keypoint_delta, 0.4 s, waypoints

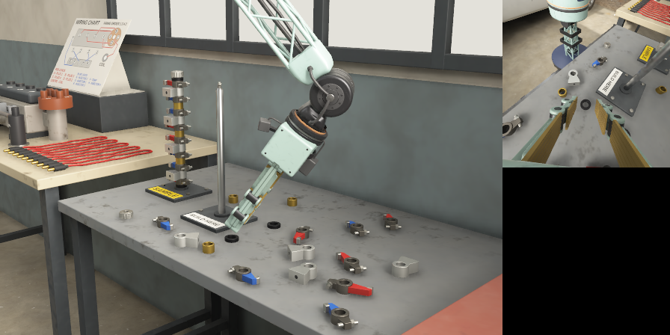R -25 446 1275, -55 82 18, 30 0 95, 48. Camera 1227, 0 26 97, 100 1 0

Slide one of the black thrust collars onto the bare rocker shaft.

R481528506500500499500500499
